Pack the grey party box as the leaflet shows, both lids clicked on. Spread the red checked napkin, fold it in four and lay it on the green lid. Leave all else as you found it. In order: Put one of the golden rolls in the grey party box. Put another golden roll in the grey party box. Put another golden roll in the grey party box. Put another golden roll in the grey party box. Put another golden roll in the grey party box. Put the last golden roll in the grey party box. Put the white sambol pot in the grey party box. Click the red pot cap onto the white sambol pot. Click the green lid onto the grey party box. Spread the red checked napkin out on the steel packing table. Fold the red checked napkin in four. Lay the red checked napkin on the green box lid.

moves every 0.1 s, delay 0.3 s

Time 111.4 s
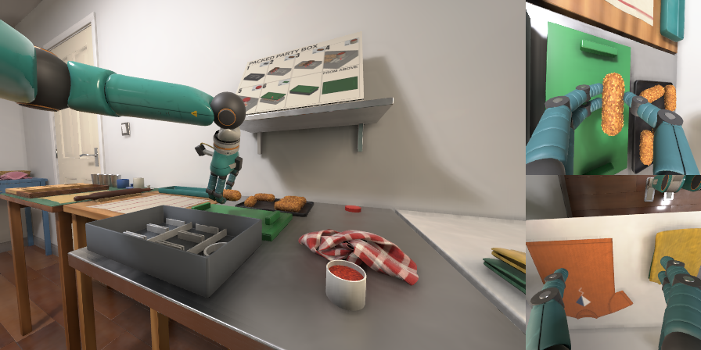C503 R640481244500600499408500539126t500425646i512574647m488574647e625449175 L473522375484581557538452579026t500522645i512479647m488479646e410468323 E524504

hold
L500500500m500503499
hold
Lt500497499i500503499m500502499
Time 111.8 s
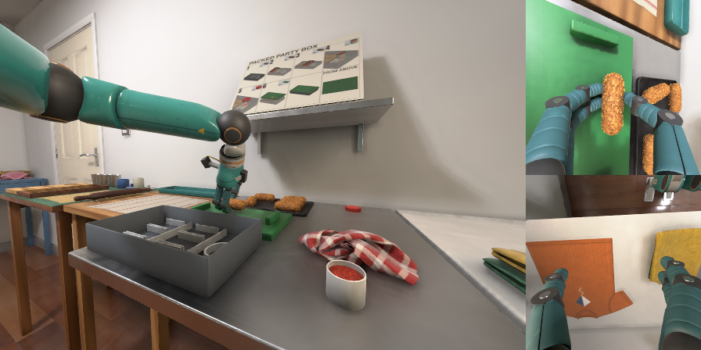C503 R640481244500600499408500539126t500425646i512574647m488574647e625449175 L475528378485580559538450578026t500522645i512479647m488478647e412471324 E524504

L499499498t500499500i500501500m500501500
Lt500501500i500499500m500499500
L499498497t500502500i500498500m500498500
L499498497t500503500i500496500m500496500
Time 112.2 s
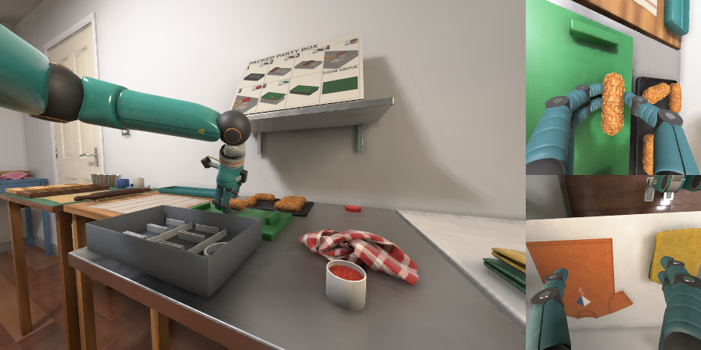C503 R640481244500600499408500539126t500425646i512574647m488574647e625449175 L475529378485580559538450578027t500522645i512479647m488478647e412471324 E524504

L499498497t500505500i500495500m500495500
L499498497t500513500i500487500m500488500
L499498498t500520500i500481500m500481500
L498496498t500525500i500475500m500475500
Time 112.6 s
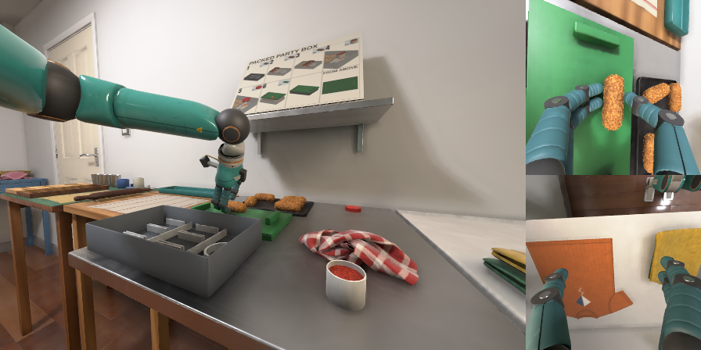C503 R640481244500600499408500539126t500425646i512574647m488574647e625449175 L474528376485580559538450578030t500524645i512477647m488476647e411471324 E524504

L498489497t500523500i500477500m500477500
L498482496499501500500m500479499
L499478495498505501500i500492499
L499479496498509503500m500496499
